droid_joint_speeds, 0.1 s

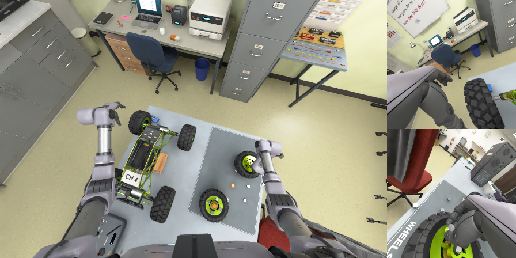R joints 5 20 65 31 -107 -164, 264 -425 860, 0 0 -100, -91 42 0, 10, tips 15 34 124, 22 59 125, 5 58 125, -12 43 56, -28 40 51. L joints 21 22 82 23 -67 -3, 593 424 1073, 0 0 -100, -100 0 0, 96, tips 15 12 123, 26 -105 124, 5 -106 125, -16 -106 122, -40 -102 103. Torso joints 686. Base. Camera 216 -2 1773, 36 -1 -93, -4 -100 0

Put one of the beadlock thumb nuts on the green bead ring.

[-0.28, 0.49, 0.19, 1.53, 0.65, 1.76, 1.00, 0.000, 0.000, 0.000, 0.000, 0.000, 0.000, 0.000, 0.000, 0.000, 0.000, 0.000, 0.000, 0.000, 0.000, 0.000, 0.01, 0.00, -0.01, 0.00, 0.00, -0.01, 0.00, 0.000, 0.000, 0.000, 0.000, 0.000, 0.000, 0.000, 0.000, 0.000, 0.000, 0.000, 0.000, 0.000, 0.000, 0.000, 0.000, 0.000, 0.000, 0.00]
